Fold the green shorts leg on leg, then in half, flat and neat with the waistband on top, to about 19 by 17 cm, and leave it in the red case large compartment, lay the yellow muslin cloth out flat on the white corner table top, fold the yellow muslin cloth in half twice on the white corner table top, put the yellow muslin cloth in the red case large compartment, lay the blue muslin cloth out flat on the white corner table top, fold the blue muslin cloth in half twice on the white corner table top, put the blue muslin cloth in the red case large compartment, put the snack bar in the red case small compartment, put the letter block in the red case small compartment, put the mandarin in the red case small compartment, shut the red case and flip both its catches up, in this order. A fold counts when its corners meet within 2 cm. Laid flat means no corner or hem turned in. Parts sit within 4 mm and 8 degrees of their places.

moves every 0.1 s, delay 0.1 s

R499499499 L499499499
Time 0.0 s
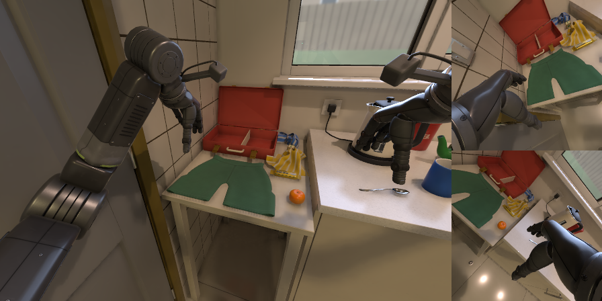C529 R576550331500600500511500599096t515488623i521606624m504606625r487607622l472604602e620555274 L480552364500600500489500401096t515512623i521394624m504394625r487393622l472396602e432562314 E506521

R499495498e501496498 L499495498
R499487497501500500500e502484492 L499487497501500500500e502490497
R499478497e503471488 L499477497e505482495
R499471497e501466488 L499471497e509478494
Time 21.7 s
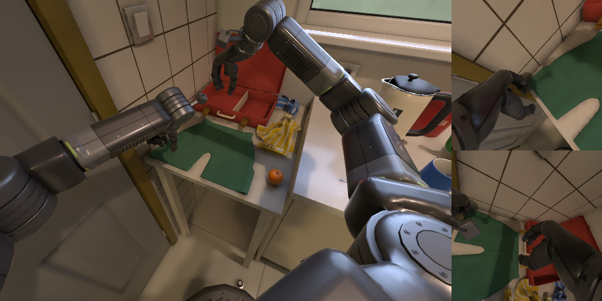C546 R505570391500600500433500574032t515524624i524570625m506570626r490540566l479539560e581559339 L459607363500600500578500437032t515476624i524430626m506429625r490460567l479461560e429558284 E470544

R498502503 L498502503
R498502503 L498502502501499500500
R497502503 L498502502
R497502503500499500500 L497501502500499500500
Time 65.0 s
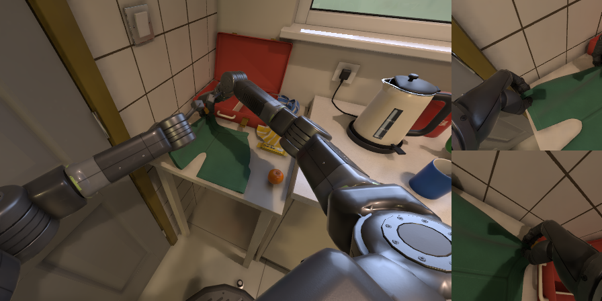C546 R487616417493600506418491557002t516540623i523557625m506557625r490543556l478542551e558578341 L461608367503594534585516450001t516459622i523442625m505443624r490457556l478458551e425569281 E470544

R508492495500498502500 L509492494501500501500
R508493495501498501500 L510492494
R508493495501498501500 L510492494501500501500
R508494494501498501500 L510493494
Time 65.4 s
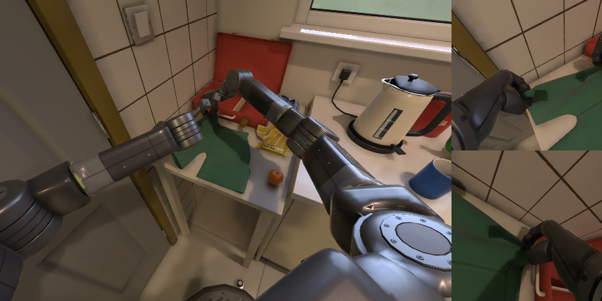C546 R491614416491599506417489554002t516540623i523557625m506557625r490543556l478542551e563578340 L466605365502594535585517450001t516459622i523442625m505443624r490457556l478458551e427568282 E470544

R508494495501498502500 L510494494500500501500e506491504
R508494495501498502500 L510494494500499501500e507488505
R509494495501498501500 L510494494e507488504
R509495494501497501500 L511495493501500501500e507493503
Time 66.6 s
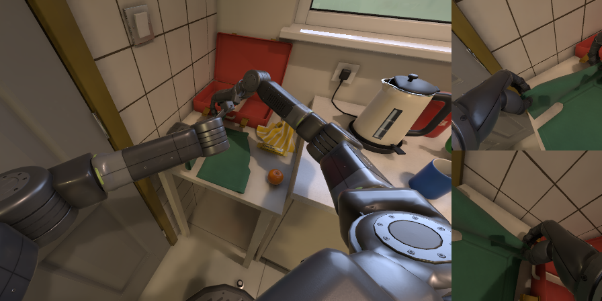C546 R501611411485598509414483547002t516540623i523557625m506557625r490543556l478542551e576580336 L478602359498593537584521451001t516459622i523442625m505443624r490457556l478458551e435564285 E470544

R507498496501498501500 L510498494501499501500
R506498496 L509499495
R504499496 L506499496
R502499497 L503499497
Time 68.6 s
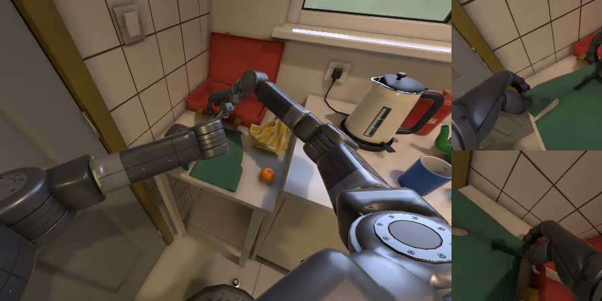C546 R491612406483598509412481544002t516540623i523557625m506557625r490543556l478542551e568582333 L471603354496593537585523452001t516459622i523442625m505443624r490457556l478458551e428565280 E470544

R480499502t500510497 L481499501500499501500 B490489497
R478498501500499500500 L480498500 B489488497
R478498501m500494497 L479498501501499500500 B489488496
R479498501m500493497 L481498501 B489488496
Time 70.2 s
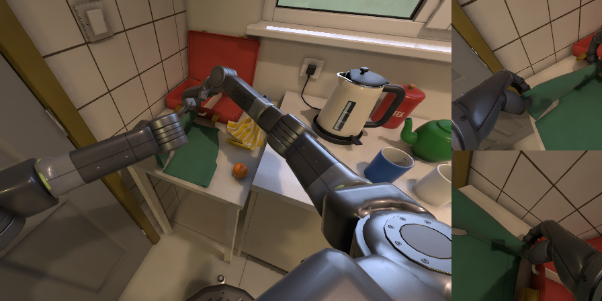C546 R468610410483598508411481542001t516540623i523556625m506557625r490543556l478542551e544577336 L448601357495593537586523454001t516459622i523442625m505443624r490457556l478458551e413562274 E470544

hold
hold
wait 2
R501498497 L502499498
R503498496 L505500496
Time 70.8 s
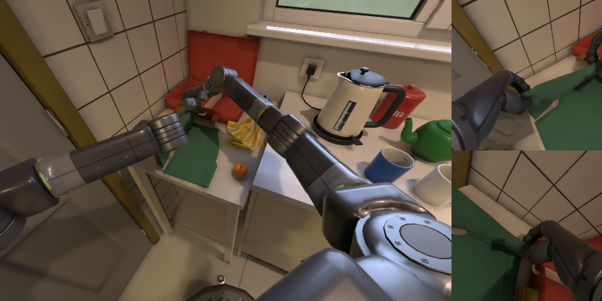C546 R467609411483598508411481541001t516540623i523556625m506557625r490543556l478542551e544576338 L448600358494593537586523455001t516459622i523442625m505443624r490457556l478458551e413561275 E470544

R506499494501499501500 L508500494501500501500
R508499493501498502500 L511501494
R509499493 L512502494
R510500493500498501500 L513503493501499501500
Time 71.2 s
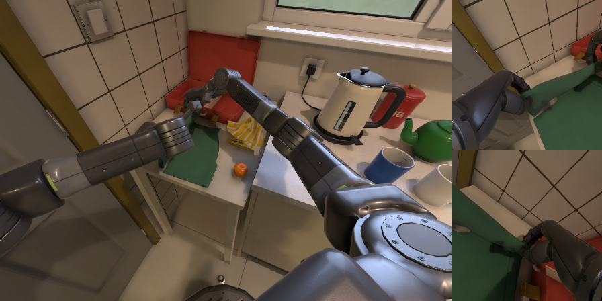C546 R470609409481598509410479539001t516540623i523557625m506557625r490543556l478542551e549578337 L452601356494592538586524455001t516459622i523442625m505443624r490457556l478458551e416562276 E470544

R510500493500498501500 L512504493
R509501493500498502500 L512504493
R509501494501498502500 L512504493501500501500
R508502495501498502500 L512505493
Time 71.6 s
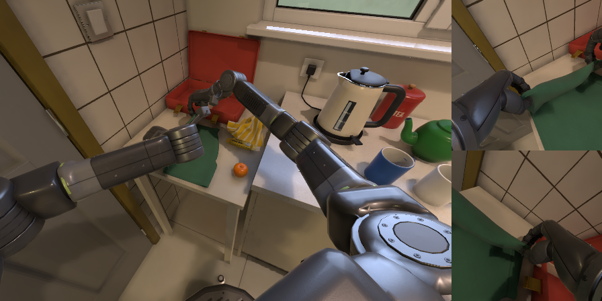C546 R474610407478597509410477537001t516540623i523557625m506557625r490543556l478542551e554580336 L457603354492592539586526456001t516459622i523442625m505443624r490457556l478458551e419564277 E470544

R508503495501498501500 L512506494
R508504495501498501500 L512507494500500501500
R508505495500497501500 L511508494501499502500
R508505496500498502500 L510509494e510503503
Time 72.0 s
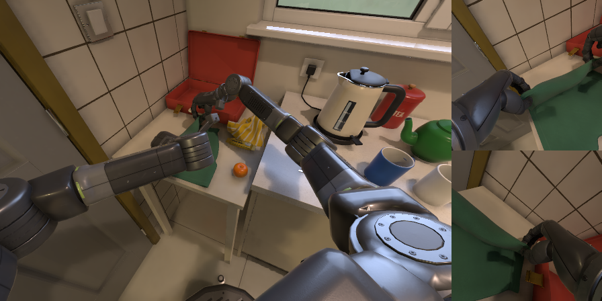C546 R478613404476597509409475534001t516540623i523557625m506557625r490543556l478542551e558584333 L463607350490591540585528456001t516459622i523442625m505443624r490457556l478458551e422567277 E470544

R508505496501498502500 L510509495
R507506496501498502500 L509509495500500501500
R507506496501497502500 L509510494501500501500
R507507496 L509511495501500501500e509513500
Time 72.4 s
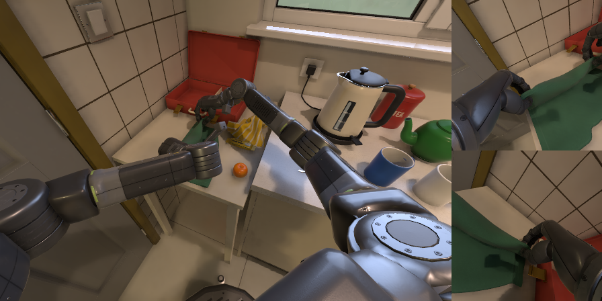C546 R481616403473596509409472531001t516540623i523557625m506557625r490543556l478542551e561586332 L467612349489591540585529457001t516459622i523442625m505443624r490457556l478458551e426569278 E470544

R506507496500498501500 L508511496501500501500e510516499
R505507496500498502500 L507511496500499502500e511517499
R504507497501497502500 L506512496501499503500e512515499
R504508498501498502500 L506513496501499504500e513514499
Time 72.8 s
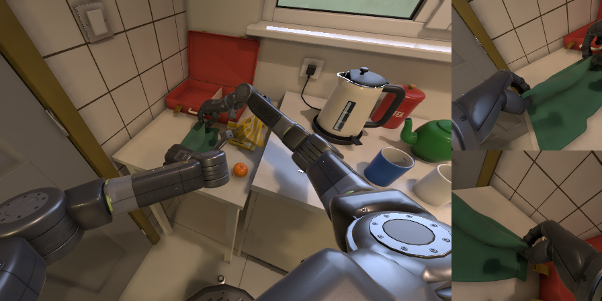C546 R483620402471595509409469527001t516540623i523557625m506557625r490543556l478542551e563588330 L470618348485590541585533458001t516459622i523442625m505443624r490457556l478458551e430576278 E470544

R503508498501498503500 L505512497501499506500e515513500
R503509498501498504500 L505513497501498507500e517513500
R502508498 L505513497501498508500e517513499
R502508498501499503500 L505511497500499507500e517512499
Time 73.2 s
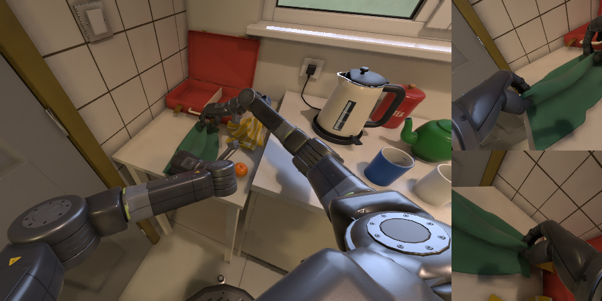C546 R484623402467594509410465525001t516540623i523557625m506557625r490543556l478542551e563591329 L471622347477588541582540460001t516459622i523442625m505443624r490457556l478458551e436581277 E470544

R501506498501499503500 L503509497500499506500e513511498
R500505498501499502500 L501506498501499504500e510509498
L500503498e506506498
hold
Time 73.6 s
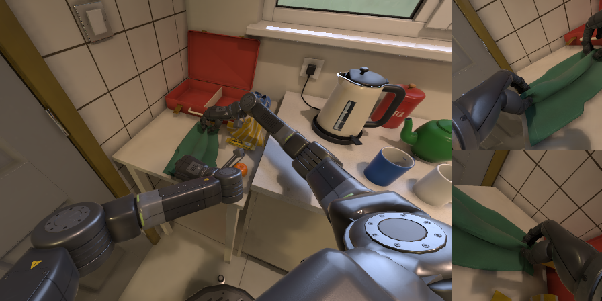C546 R484626402464593510410463524001t516540623i523557625m506557625r490543556l478542551e563593328 L472625347471586541580546461001t516459622i523442625m505443624r490457556l478458551e439584277 E470544

L500499499500500500500
R500499499
L500499499
hold
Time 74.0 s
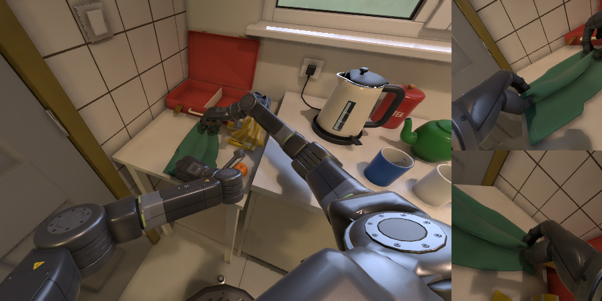C546 R484626402464593510410463524001t516540623i523557625m506557625r490543556l478542551e563593328 L472626347471586541580546461001t516459622i523442625m505443624r490457556l478458551e439585277 E470544

hold
R500498498500500499500t500506498i500496499m500496498r500499502l500499501 L500499498499500499500t500497499i500502499m500501499r500501502l500501501
R500497498499500497500t499499500i500500499m500500499r500499504l501499503 L501499498498500497500t500504501i500499500m501498500r501503504l500501503e501505499
R500497498499501495500t499489501i500508500m500508500r500497507l501498507 L502498498496500495500t499515502i501491500m501490501r500502508l501503506
R500497498498501494500t499494501i500503500m500503500r500498507l500499504 L502497498495499494500t499510502i501496501m501495501r500501507l501502507
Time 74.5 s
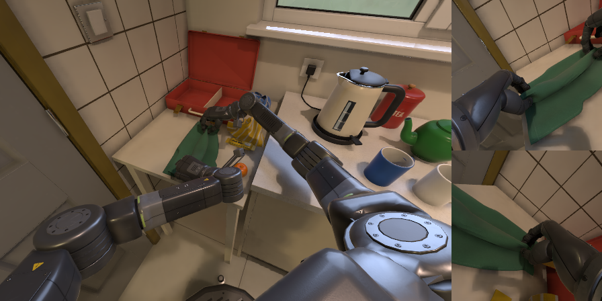C546 R484626402467594509409466525007t516537624i523559625m506559625r490541560l479540555e563592329 L473626346474589539582541460010t515464623i523439625m506439624r490460561l478460554e439586276 E470544

R501497498498501493500t499490501i500507501m500507501 L503497498495499493500t499511501i501492501m500492501
R501497499498501492500t500496500i500502500m500502500l500500502 L503498498495499493500t500504500i500497500m500498500r500500502
R501497499498501492500t500492500i500507500m500507500r500500502 L503498498494500493500t500508500i500493500m500493500r500500501
R501498498498501493500t500499500i500501500m500501500 L502498498494500492500t500502500i500499500m500499500
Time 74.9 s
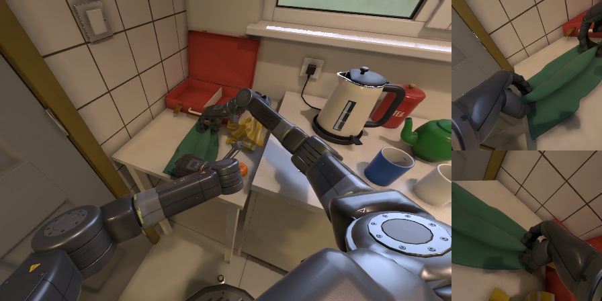C546 R485625402477597506407476527022t515528624i524565625m506565625r490540565l478539558e562588330 L474625346482593531586530458027t515474624i524432625m507432625r490460566l479461559e439586276 E470544

R501498498498501493500t500495500i500506500m500506500l500500501 L502498498494500492500t500506500i500495500m500494500
R501498498498501493500t500498500i500502500m500502500 L502499498494499492500t500502500i500498500m500498500e499494502
R500498498498501493500t500493500i500507500m500507500 L502499498494499493500t500507500i500492500m500493500
R500499498498501493500t500491500i500509500m500509500l501500501 L501499499494499493500t500511500i500488500m500489500e498491503
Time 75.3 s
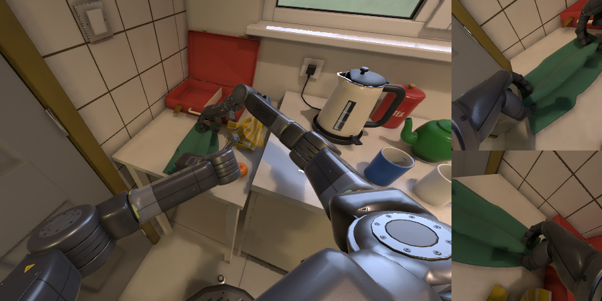C546 R486625401487599503405486529032t515523624i524570625m506570625r490540566l478539559e560586332 L476625345492597523589517457038t515479624i524427626m507427625r490460566l479461559e438584276 E470544

R500499498499501494500t500492500 L501499499494500493500t500514500i500486500m500486500
R501499498499501494500 L500499499495500493500m500491500e497492503
R501499498499501495500 L501499498496500495500
R500499498499501496500 L500499498497500496500e498492503
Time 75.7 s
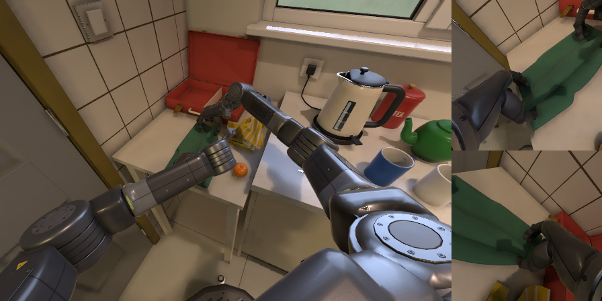C546 R487626401495600502405495530047t515516624i524578625m506578625r490540566l479539560e558584333 L476626345501599515590506456064t514493624i524413626m507414625r490460566l479461559e436582277 E470544

hold
hold
hold
R500498499500500499500 L500498499499500499500
R500498499499500497500 L500498499498500497500e498493502
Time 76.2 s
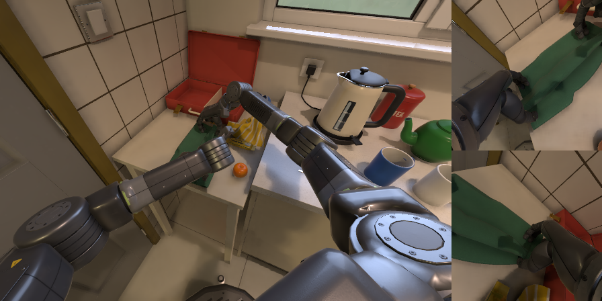C546 R487626401497600501405497531047t515516624i524578625m506578625r490540566l479539560e558583333 L477626345503599514590503456065t514493624i524413626m507414625r490460566l479461559e436581277 E470544

R499498499498501495500 L499497500497500496500e497491503
R498497499498501494500 L499497500497500495500
R498498498498501493500 L500497500496500493500e497493502
R499497498498501492500 L500497500495500492500
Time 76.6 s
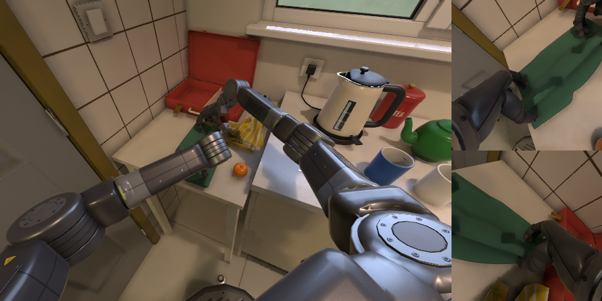C546 R487626401503600498405504532047t515516624i524578625m506578625r490540566l479539560e554581335 L477625345509599510590496456065t514493624i524413626m507414625r490460566l479461559e434578278 E470544

R500498498497501491500 L499497500495500493500e496491502
R500497499497501492500 L500498499495500493500
R499498499498501493500 L501498499496500494500e497492501
R500497499499501494500 L502498499497500494500
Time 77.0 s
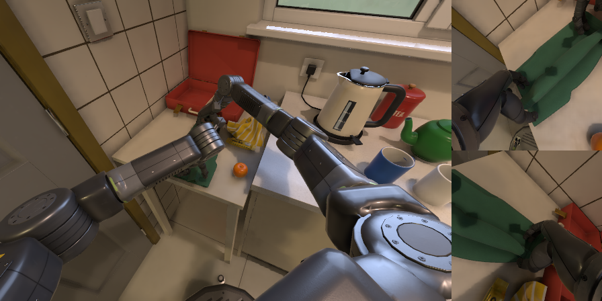C546 R487625401515599494407516533048t515516624i524578625m506578625r490540566l479539560e549577336 L478625345519598503589484457065t514493624i524413626m507414625r490460566l479461559e432575279 E470544

R501497498499501496500 L503498498498500497500e500492502
R503498496 L505498496e502492503
R505499496 L507498496e504491503
R506499496 L508498495e504493503
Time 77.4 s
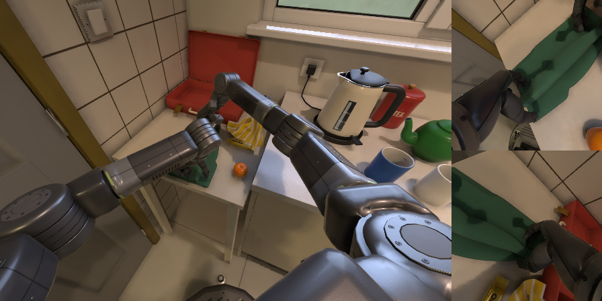C546 R488624402519598493408521533048t515516624i524578625m506578625r490540566l479539560e549576338 L479623346523597500588479458065t514493624i524413626m507414625r490460566l479461559e433571281 E470544

R505498495 L509499495e506494503
R506498495 L509498495e506494503
R506497496 L509498495e506496502
R506499495 L509499494e506499501
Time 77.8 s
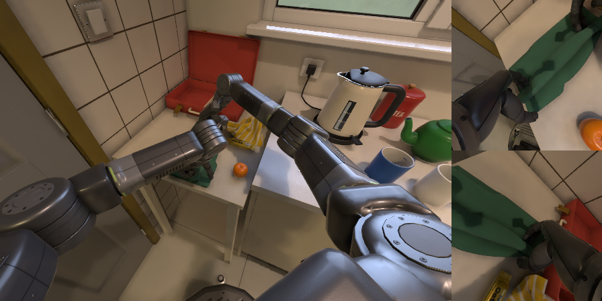C546 R491625399519598493408520534048t515516624i524578625m506578625r490540566l479539560e552578336 L483624343523597500588480457065t514493624i524413626m507414625r490460566l479461559e434570280 E470544

R505499495 L509499495
R505498496 L508498495
R505498496 L507499495
R505498496 L507498495
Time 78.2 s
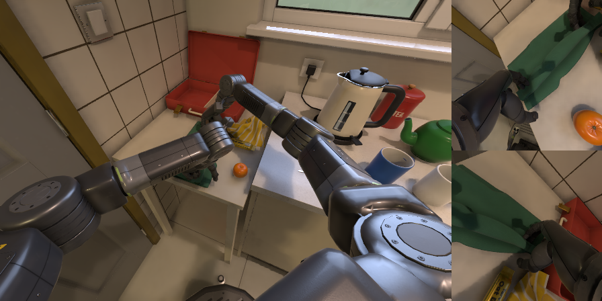C546 R493625398519598493408520534048t515516624i524578625m506578625r490540566l479539560e555578335 L487624341523597500588480457065t514493624i524413626m507414625r490460566l479461559e436570281 E470544

R505498496 L507498496
R505498496 L508498496
R505498496 L508498496
R505498496 L508498495
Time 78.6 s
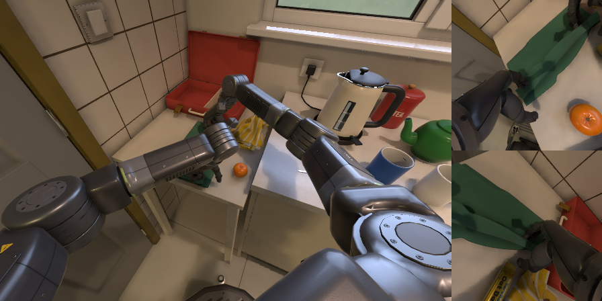C546 R495625397519598493408520533048t515516624i524578625m506578625r490540566l479539560e558579335 L490624340523597500588479457065t514493624i524413626m507414625r490460566l479461559e438570281 E470544

R505498496 L507498495
R505498496 L507498495
R504497496 L507498496
R504497497 L507498496
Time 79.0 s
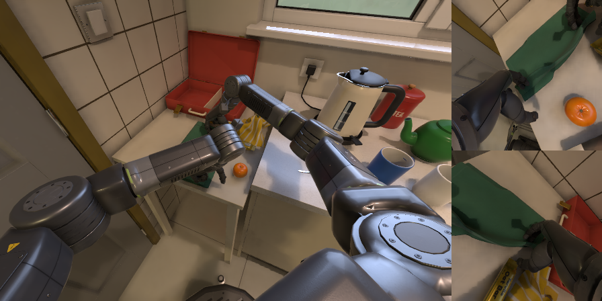C546 R497625396519598493408520534048t515516624i524578625m506578625r490540566l479539560e560579334 L493624339523597500588479457065t514493624i524413626m507414625r490460566l479461559e440571281 E470544

R503498497 L505498497
R503499498 L503499497
L502499498
hold
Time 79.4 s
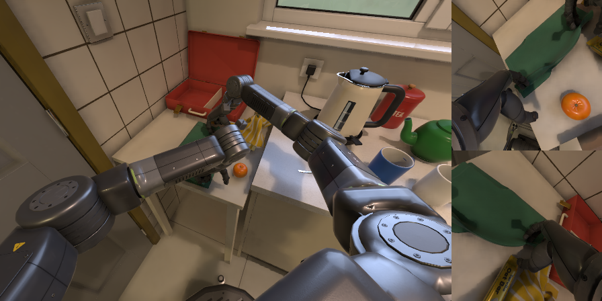C546 R499624395519598493408520533048t515516624i524578625m506578625r490540566l479539560e562579334 L495624338523597500588479457065t514493624i524413626m507414625r490460566l479461559e441571281 E470544

R500498498
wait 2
L500499498500500499500
R500496498 L502499497
R500494498501500501500 L504499497499500498500
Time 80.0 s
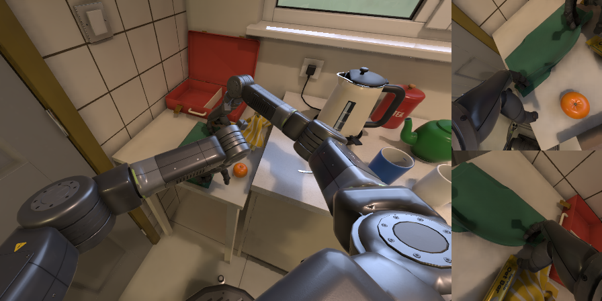C546 R499624395519598493408521533048t515516624i524578625m506578625r490540566l479539560e562579334 L495624338524597500588479457065t514493624i524413626m507414625r490460566l479461559e441571281 E470544

R500492497501500502500 L506499496
R500492497501500502500 L506499496499500498500
R500492497501500502500 L505499496500500498500
R500492497501500502500 L504499496500500498500
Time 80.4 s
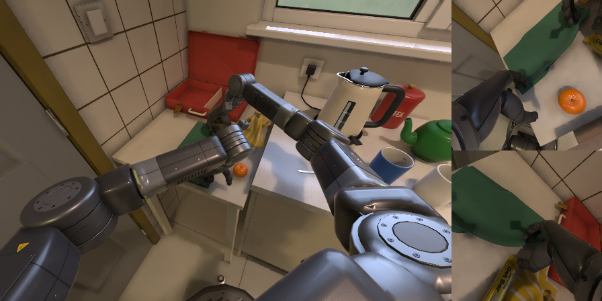C546 R499622395517598494408518534048t515516624i524578625m506578625r490540566l479539560e564579334 L498624337526597499587476458065t514493624i524413626m507414625r490460566l479461559e442572281 E470544

R500492497501501502500 L504499496
R501491497501502502500 L505499496499500499500
R501491497501502503500 L505499497499500498500
R501492497501501503500 L504499497
